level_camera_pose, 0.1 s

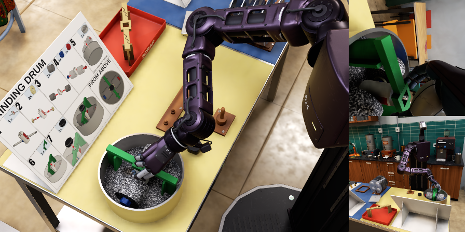R -89 1085 546, -58 75 31, -47 0 -89, 51, tips 13 8 104, 20 71 105, 5 72 105, -8 34 56, -18 33 51. Base. Camera 2060, -1 84 54, 100 1 0
R478771386442575531453500411051t500500500i500500500m500500500r500500500l500500500 B500500500

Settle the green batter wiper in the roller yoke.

R478771386442575531453500411044t500506500i500495500m500495500
